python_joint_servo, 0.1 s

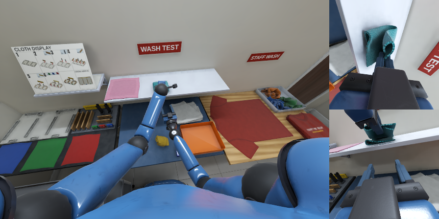R joints -19 -2 92 -103 -11 102, 626 -76 1112, 99 13 4, 13 -99 0, 62. L joints -27 37 77 -20 -63 113, 755 -57 1211, 82 -8 -57, 57 -5 82, 7. Torso joints 842. Base. Head -6 52. Camera 105 -8 1761, 61 -7 -79, -11 -99 0
right.servo_j([-0.327, -0.030, 1.597, -1.791, -0.199, 1.786])
right.gripper.move(0.062)
left.servo_j([-0.479, 0.654, 1.344, -0.353, -1.097, 1.968])
left.gripper.move(0.007)
torso.move(0.842)
base.move(0.000, 0.000, 0.000)
head.move(-0.106, 0.906)

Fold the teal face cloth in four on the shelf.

left.servo_j([-0.481, 0.628, 1.360, -0.368, -1.065, 1.979])
left.gripper.move(0.000)
head.move(-0.105, 0.908)
